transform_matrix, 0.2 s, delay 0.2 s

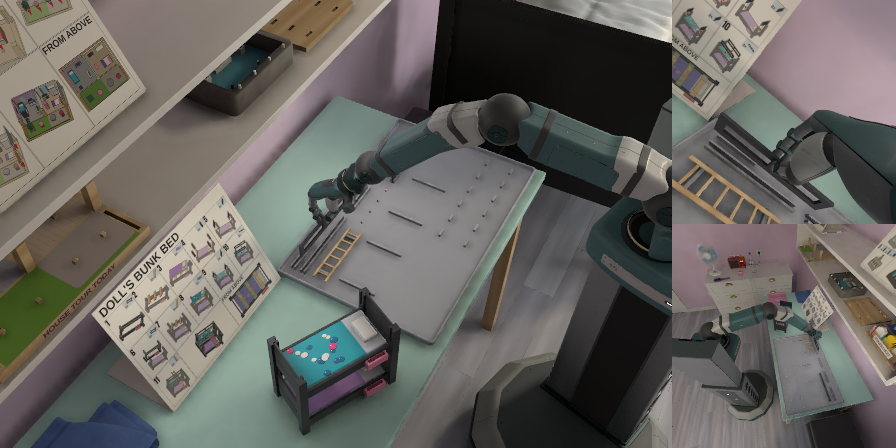R 328 -668 107, 7 1 -100, 26 -97 0, 0, tips 15 38 124, 23 53 125, 6 53 125. Base. Camera 1174 259 1508, -46 -48 -75, -71 70 -1
matrix: 0.964 0.257 0.071 0.328 0.256 -0.967 0.015 -0.668 0.072 0.004 -0.997 0.107; gripper: 0.000; thumb: 0.015 0.038 0.124; index: 0.023 0.053 0.125; middle: 0.006 0.053 0.125
base: 0.000 0.000 0.000

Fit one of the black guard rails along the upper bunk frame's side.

matrix: 0.964 0.257 0.069 0.328 0.256 -0.967 0.019 -0.667 0.071 -0.001 -0.997 0.189; thumb: 0.017 0.056 0.116; index: 0.022 0.044 0.121; middle: 0.005 0.045 0.121
